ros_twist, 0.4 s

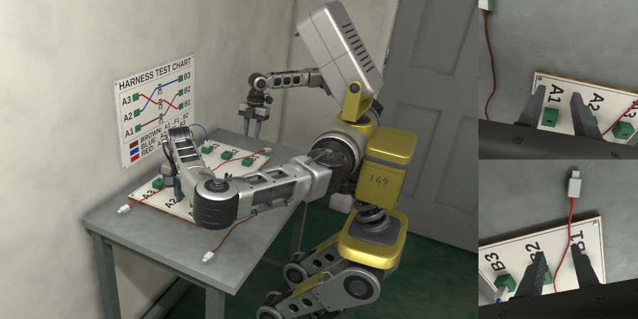R 455 -226 90, -1 13 -99, -100 2 1, 36. L 411 271 90, 1 -14 -99, 100 1 1, 36. Base. Camera -136 1038 746, 39 -78 -48, -88 -48 6

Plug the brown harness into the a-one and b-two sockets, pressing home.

right_twist: {linear: {x: -0.142, y: -0.041, z: -0.001}, angular: {x: -0.67, y: 0.01, z: -0.01}}
right_gripper: {position: 0.036}
left_twist: {linear: {x: -0.096, y: 0.059, z: -0.004}, angular: {x: 0.68, y: 0.03, z: 0.00}}
left_gripper: {position: 0.036}
cmd_vel: {linear: {x: 0.000, y: 0.000}, angular: {z: 0.000}}
